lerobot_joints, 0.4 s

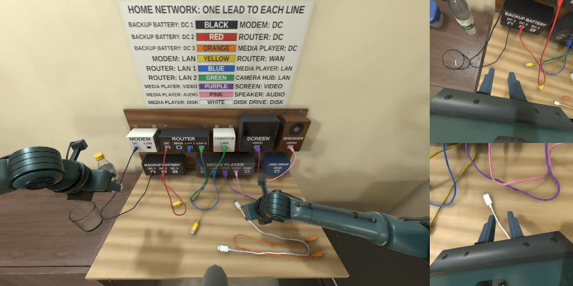R joints 52 46 -83 115 31 -66 62, 452 -139 46, 48 13 -87, 26 -97 0, 27. L joints 110 82 -115 133 64 -67 57, 416 318 218, 49 0 -87, 2 -100 0, 30. Torso joints 492. Base. Head 0 34. Camera 118 0 589, 83 0 -56, 0 -100 0
{"right_j1.pos": 52.0, "right_j2.pos": 45.8, "right_j3.pos": -83.3, "right_j4.pos": 114.8, "right_j5.pos": 30.9, "right_j6.pos": -66.3, "right_j7.pos": 61.9, "right_grip.pos": 24, "left_j1.pos": 109.9, "left_j2.pos": 82.4, "left_j3.pos": -114.9, "left_j4.pos": 133.1, "left_j5.pos": 64.2, "left_j6.pos": -67.0, "left_j7.pos": 57.3, "left_grip.pos": 27, "t1.pos": 492.3, "forward.pos": 0.0, "left.pos": 0.0, "turn_left.pos": 0.0, "pan.pos": 0.1, "tilt.pos": 34.3}

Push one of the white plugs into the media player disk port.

{"right_j1.pos": 55.1, "right_j2.pos": 41.8, "right_j3.pos": -84.6, "right_j4.pos": 109.3, "right_j5.pos": 34.2, "right_j6.pos": -63.7, "right_j7.pos": 57.4, "right_grip.pos": 27, "left_j1.pos": 109.8, "left_j2.pos": 82.3, "left_j3.pos": -115.0, "left_j4.pos": 133.1, "left_j5.pos": 64.1, "left_j6.pos": -66.9, "left_j7.pos": 57.3, "left_grip.pos": 27, "t1.pos": 493.1, "forward.pos": 0.1, "left.pos": 0.0, "turn_left.pos": 0.0, "pan.pos": 0.1, "tilt.pos": 34.2}
